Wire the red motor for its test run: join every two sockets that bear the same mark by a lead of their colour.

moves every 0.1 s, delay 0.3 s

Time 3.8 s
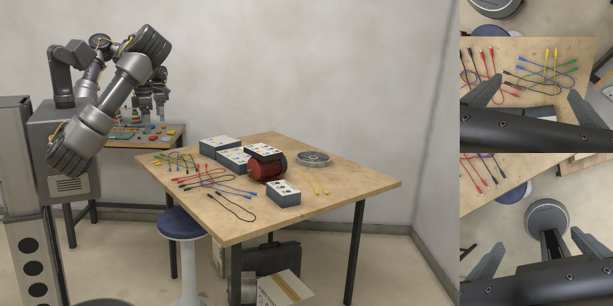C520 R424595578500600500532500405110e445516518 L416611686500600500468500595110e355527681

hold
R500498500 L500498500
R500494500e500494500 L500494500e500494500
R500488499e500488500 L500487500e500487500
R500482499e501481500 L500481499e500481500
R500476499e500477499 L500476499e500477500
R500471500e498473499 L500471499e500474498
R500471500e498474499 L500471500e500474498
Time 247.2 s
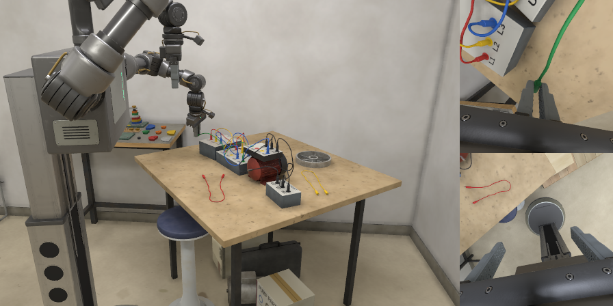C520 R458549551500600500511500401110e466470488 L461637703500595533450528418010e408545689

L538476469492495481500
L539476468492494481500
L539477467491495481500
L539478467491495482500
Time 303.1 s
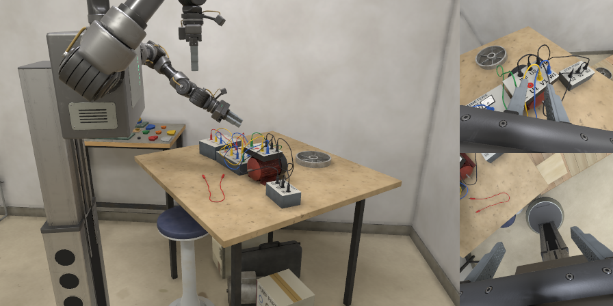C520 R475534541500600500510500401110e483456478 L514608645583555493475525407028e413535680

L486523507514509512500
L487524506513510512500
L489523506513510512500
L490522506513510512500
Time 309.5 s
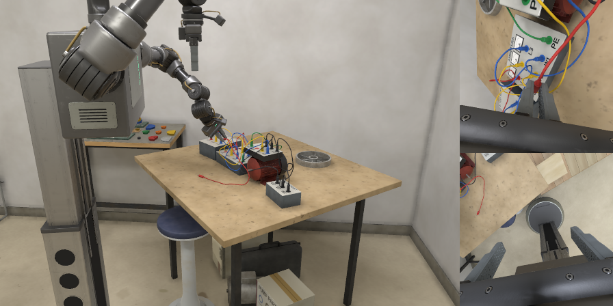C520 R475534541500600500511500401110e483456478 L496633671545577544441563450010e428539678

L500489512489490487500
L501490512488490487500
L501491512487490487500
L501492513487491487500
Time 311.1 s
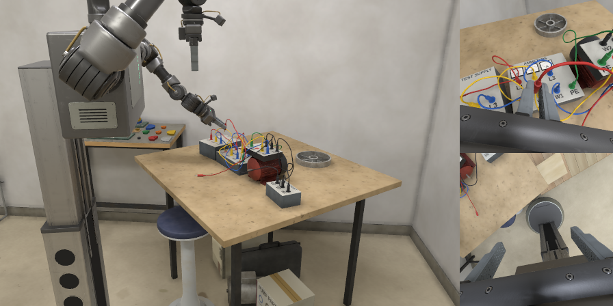C520 R475534541500600500511500401110e483456478 L497624691575562525515521403010e404532680

L500532506494497496500
L500522501
hold
hold
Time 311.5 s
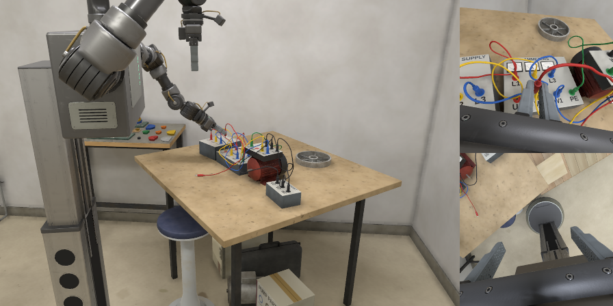C520 R475534541500600500511500401110e483456478 L497635696579557520524501403010e410538680

hold
hold
hold
L492501509
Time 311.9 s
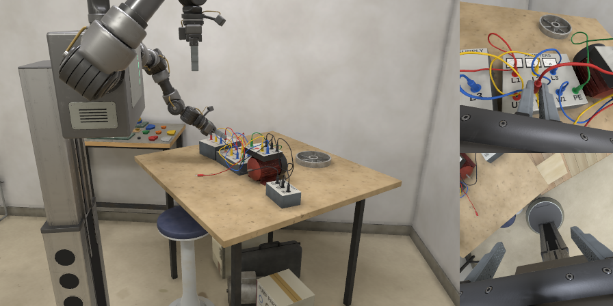C520 R475534541500600500510500401110e483456478 L497638696580557520524500403010e414542679

L485503517
L484512516
L492522508
L498530501
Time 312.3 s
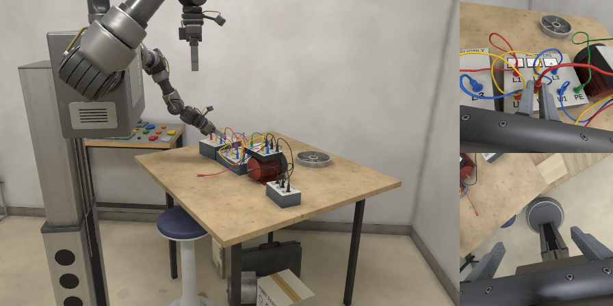C520 R475534541500600500511500401110e483456478 L495639698580557520524500403010e414542679

L500531501
L500527500
L503520502
L516511511
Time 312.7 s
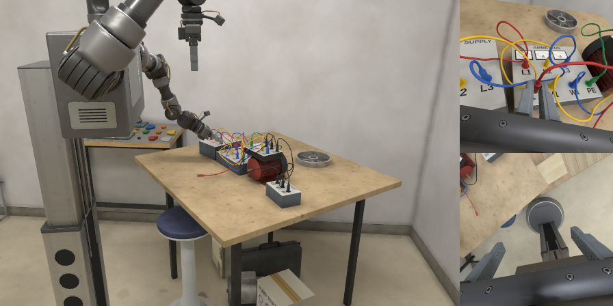C520 R475534541500600500511500401110e483456478 L492647701580557520524500403010e416548678

L529504521
L532499523
L524498517
L508490506
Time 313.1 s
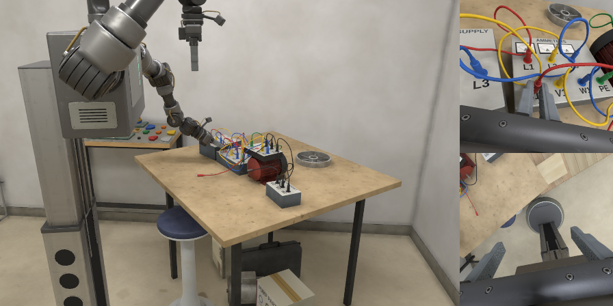C520 R475534541500600500511500401110e483456478 L496655704580557520524500403010e421557675

L495482496
L485479490
L484484487500500499500
L489490491
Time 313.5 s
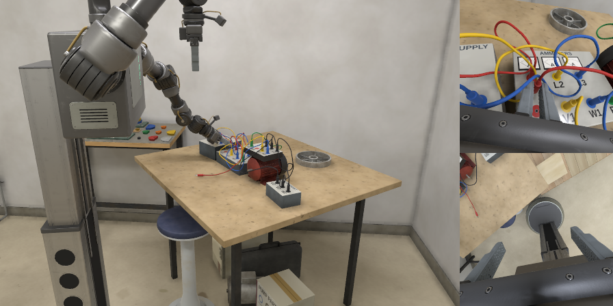C520 R476534541500600500510500401110e483456478 L503653709579557520524500403010e426559673

hold
hold
hold
hold
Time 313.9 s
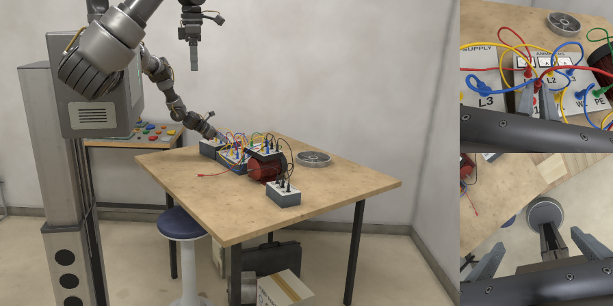C520 R475534541500600500511500401110e483456478 L498647705580556521525500403010e420551677

hold
L496507498
L494515497
L495518497
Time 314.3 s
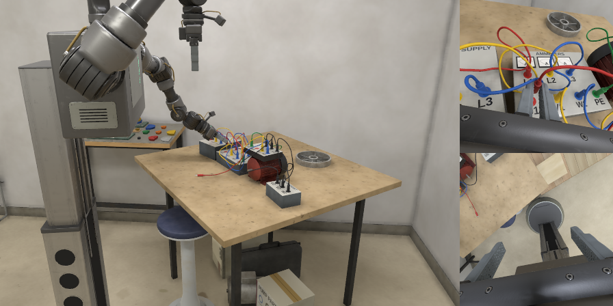C520 R475534541500600500510500401110e483456478 L498647705580556520525500403010e420551677

L498513499
L500508500
L501506500
L501505500
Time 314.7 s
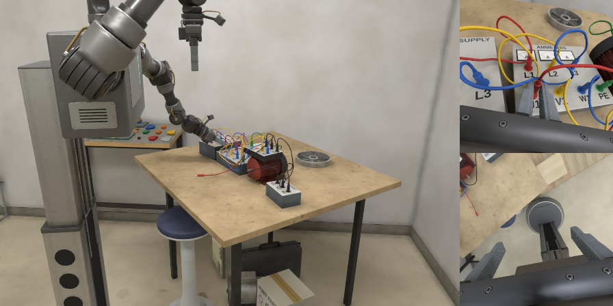C520 R475534541500600500510500401110e483456478 L497652704580557520525500403010e421555676

L502506499
L501509499
L500512500
L499516500
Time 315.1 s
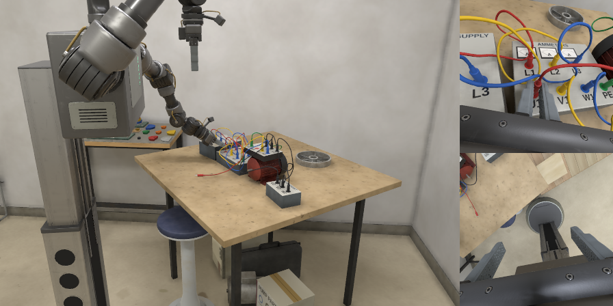C520 R475534541500600500510500401110e483456478 L497655704580556520525500403010e422558674

L500518499
L500518499
hold
hold
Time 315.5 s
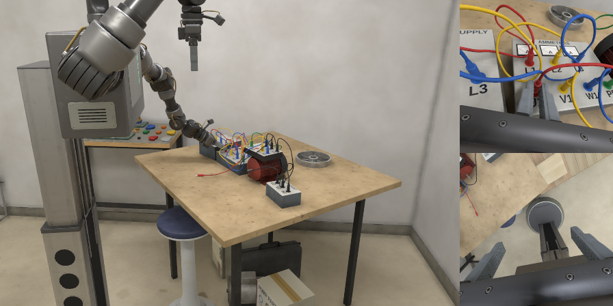C520 R475534540500600500511500401110e483456478 L497657704581555521525500403010e424562673

hold
L500507499e504495502
L500501499498501504515e503489505
L500500499
hold
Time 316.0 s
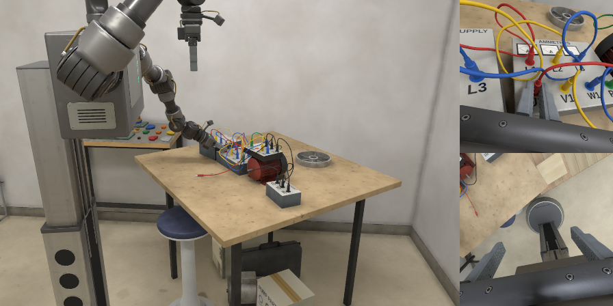C520 R474534540500600500511500401110e483456478 L497658705582554522525501403010e424565671

L500498499
L497495499
L489485496500500501500
L481475493500500503500
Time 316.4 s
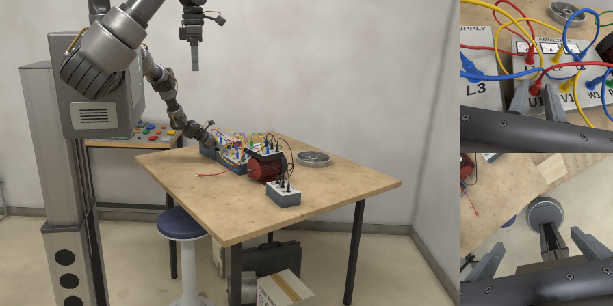C520 R475534541500600500510500401110e483456478 L497659704580557520524500403025e425562673

L475469487500500508500
L473470480499501513503
L476477474498502517500
L480485473498502519500
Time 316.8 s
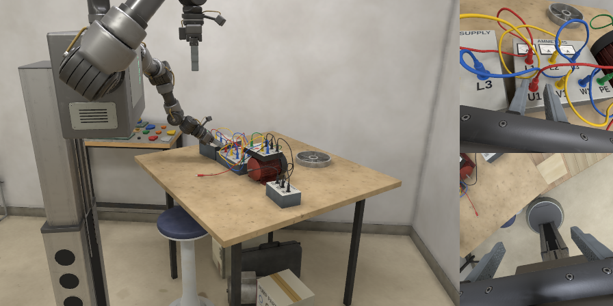C520 R475534541500600500510500401110e483456477 L492652703578559520525501403025e421555676

L484494473498503520500
L485499475498503520500
L486502475497503520500
L486503476497502520500
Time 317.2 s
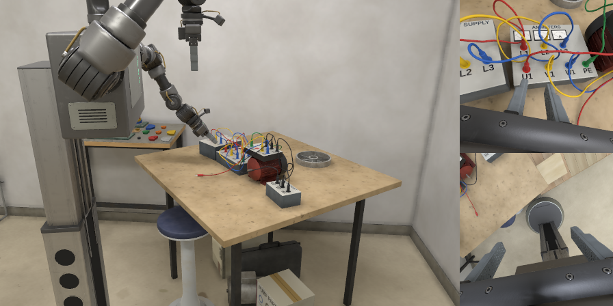C520 R475534541500600500510500401110e483456478 L483644693564575518523504403028e409538680

L486504475497502520500
L487506474497503520500
L487507474497503520500
L488508475497503520500
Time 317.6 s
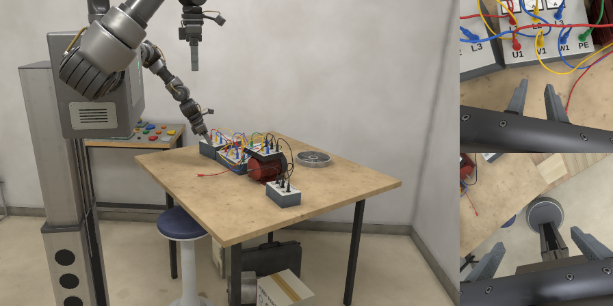C520 R475534541500600500511500401110e483456478 L478645684543589513518506402028e407534680

L487510475497503521500
L487511474497503520500
L487512473496503520500e540510493
L487514473496502520500
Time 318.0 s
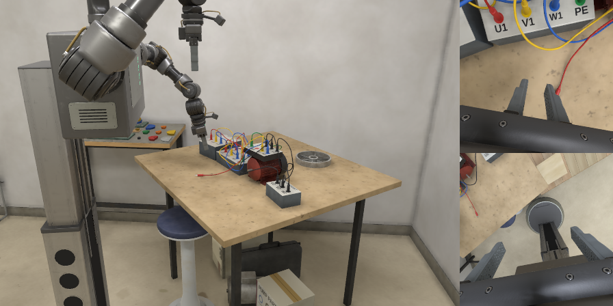C520 R475534541500600500511500401110e483456478 L473647674519598508512506401028e414536680

L487518472496502520500
L486523472496503519500
L489527478497502514500
L493527486498501509500
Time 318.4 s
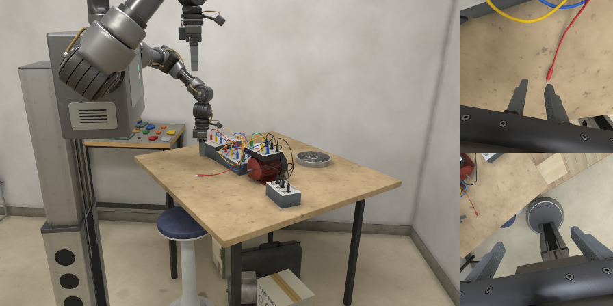C520 R475534541500600500511500401110e483456478 L468652664493600503507503400028e429540678

L496519493
hold
hold
L500500500
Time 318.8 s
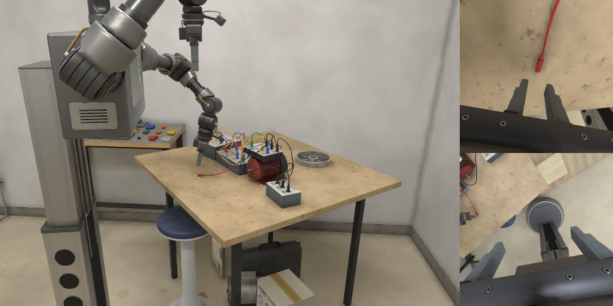C520 R475534541500600500510500401110e483456477 L464662656476597499505500400028e443548672

hold
L502503500500501503500
L504508501499501510500
L506515501499501515500
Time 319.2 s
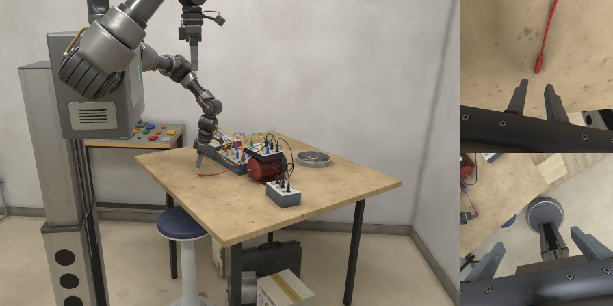C520 R475534541500600500511500401110e483456477 L464663656476597499505500400028e444549671

L508521501499501517500
L507523500500501514500
L504523499500500509500
L501517500
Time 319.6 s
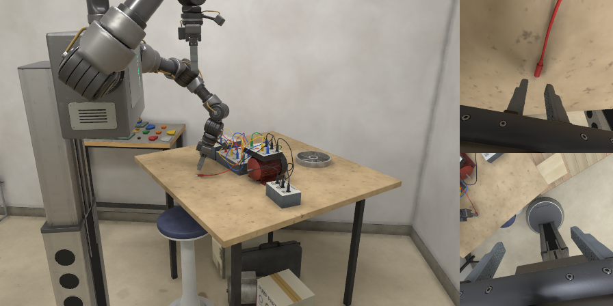C520 R475534541500600500510500401110e483456477 L465667657463593498504499400028e452553666

L499510500
hold
L500500500
L501499500501500500471
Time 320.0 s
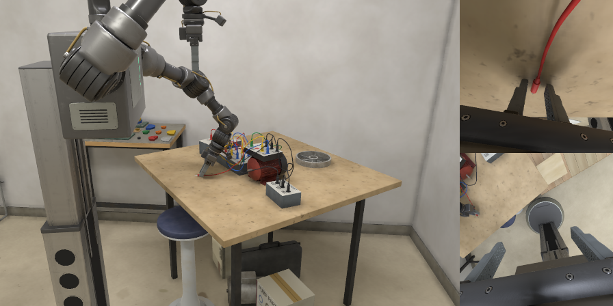C520 R475534541500600500511500401110e483456477 L467675656453588497504499400028e463564654

hold
hold
hold
hold
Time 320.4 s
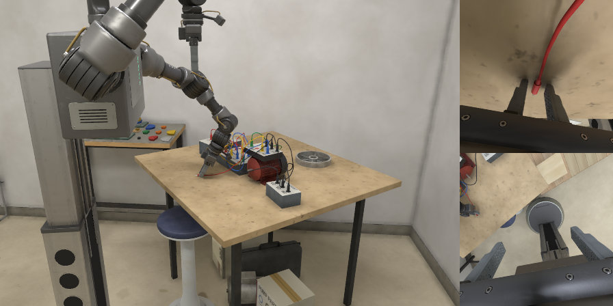C520 R475534541500600500511500401110e483456478 L467675656453588498504500400023e463564654

hold
L501491500500500499500
L503474499499500497500
L508457498499500493500
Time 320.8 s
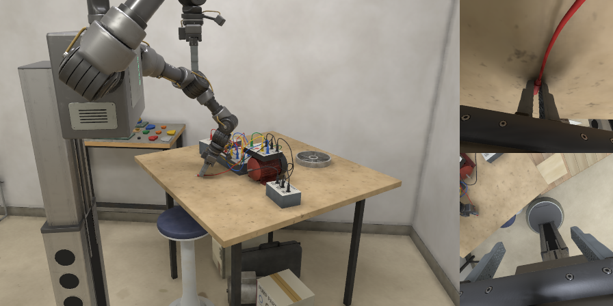C520 R475534541500600500510500401110e483456477 L467675656453588498504500400010e464564654

L514448497499500488500
L519446496499500484500e469454533
L523450494499500482500
L526454493499500480500
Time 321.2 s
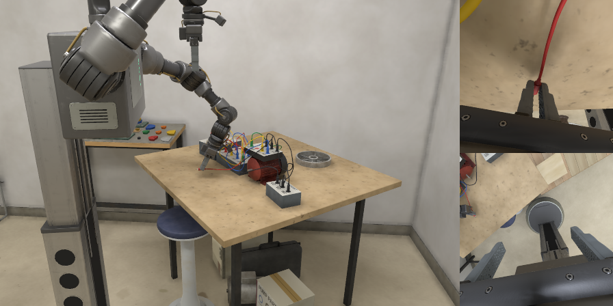C520 R475534541500600500510500401110e483456477 L469664656459591498503499400010e460557660

L528459493499501479500
L528462494499501479500
L528465494499501480500
L528467494499500480500
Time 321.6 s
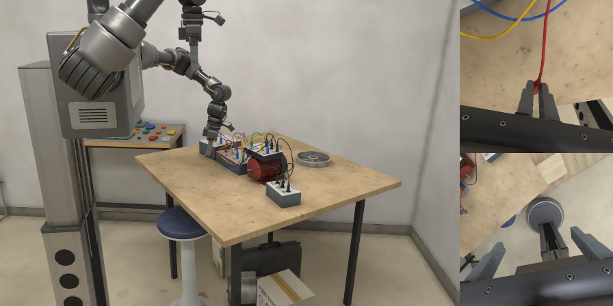C520 R475534541500600500511500401110e483456478 L478645654483598498502498400010e447541672

L528469493500500480500
L529471493500500479500
L530472493500501479500
L529474494499501479500
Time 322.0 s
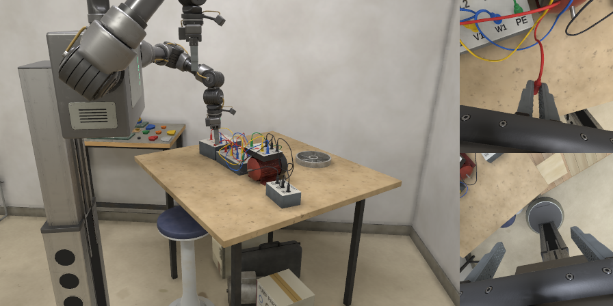C520 R475534541500600500511500401110e483456478 L489632652510599497501497400010e435535677

L529474493499500479500
L529476493500500479500
L529477493500501479500
L529479493500501479500
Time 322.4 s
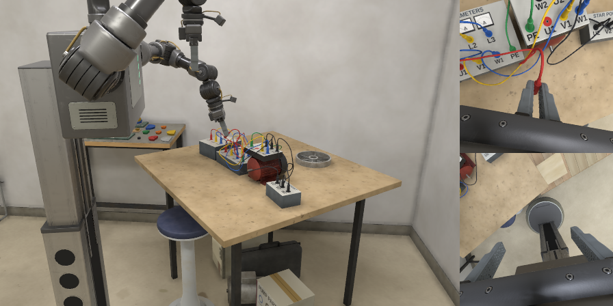C520 R475534541500600500510500401110e483456478 L501621649537593497499497400010e426532679

L530480493500500479500
L529482492500500479500
L529484493500500479500
L529491493500501479500
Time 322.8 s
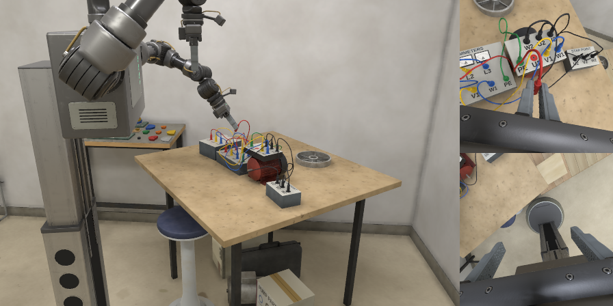C520 R475534541500600500511500401110e483456478 L512612647561579497498498400010e420532680

L530499493500500479500
L525510494501500482500e520519495
L516522496501500488500
L508524498501500493500
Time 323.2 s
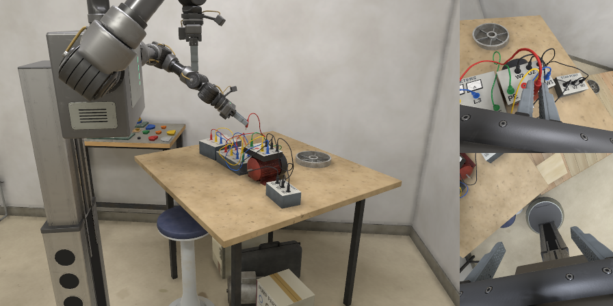C520 R475534541500600500510500401110e483456478 L524607644580560497497498400010e420535680

L502516498
L500505499
hold
hold
